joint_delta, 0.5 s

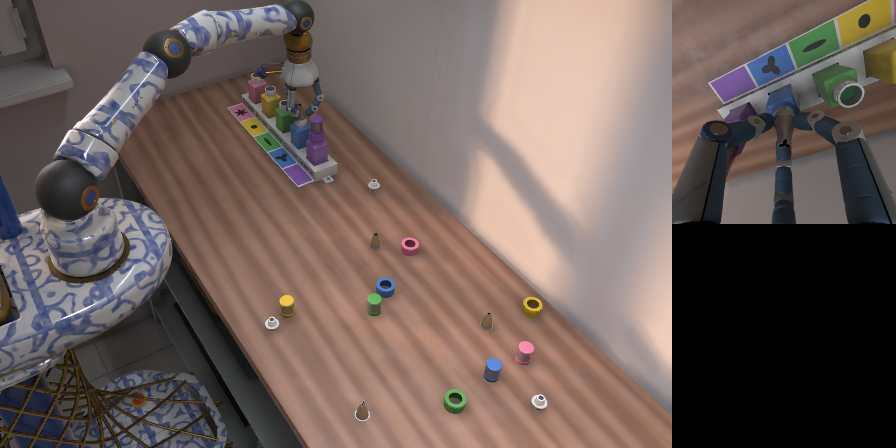R joints -33 64 -45 46 40 82 -33, 657 191 130, -1 1 -100, 81 58 0, 24, tips 0 -20 146, 18 10 146, -17 9 146. Torso joints 577. Base. Camera -40 -1085 1110, 39 62 -69, 85 -53 1

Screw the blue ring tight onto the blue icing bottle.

R522468505459477557463505t500497500i502502500m497502500 B500500500
